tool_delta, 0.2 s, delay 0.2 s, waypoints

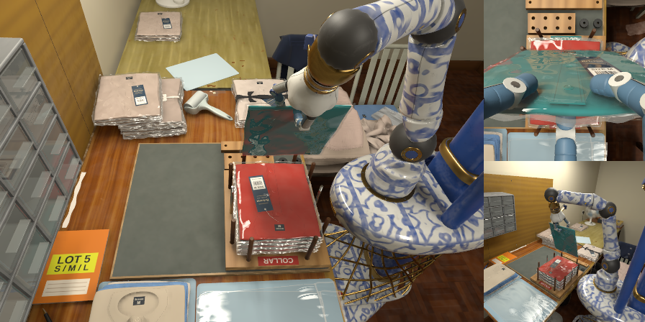R 136 420 512, -4 88 47, 89 25 -38, 33, tips 0 -35 147, 29 17 146, -4 4 143. Base. Camera 856, 4 74 67, 100 -5 0

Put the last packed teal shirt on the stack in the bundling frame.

R501499502499501501497t500506500i497497501m512492491 B500500500
